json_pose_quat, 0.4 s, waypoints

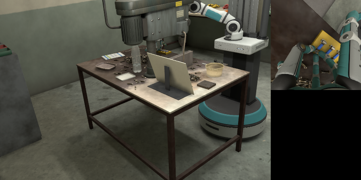R 334 -629 30, -7 2 -100, 32 95 -1, 15, tips 0 -16 145, 107 -35 134, 10 12 145, -9 12 145, -109 -35 133. Base. Camera 1956 1125 728, -54 -73 -42, -77 63 -9
{"arm": {"position": [0.334, -0.629, 0.030], "rotation": [0.034, -0.162, -0.986, -0.002], "gripper": 0.015, "thumb": [0.000, -0.016, 0.145], "index": [0.107, -0.035, 0.134], "middle": [0.010, 0.012, 0.145], "ring": [-0.009, 0.012, 0.145], "little": [-0.109, -0.035, 0.133]}, "base": [0.000, 0.000, 0.000]}

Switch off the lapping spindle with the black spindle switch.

{"arm": {"position": [0.335, -0.629, 0.127], "rotation": [0.034, -0.163, -0.986, -0.003], "gripper": 0.020, "thumb": [0.000, -0.018, 0.146], "index": [0.113, -0.036, 0.129], "middle": [0.011, 0.015, 0.147], "ring": [-0.011, 0.014, 0.146], "little": [-0.113, -0.037, 0.129]}}
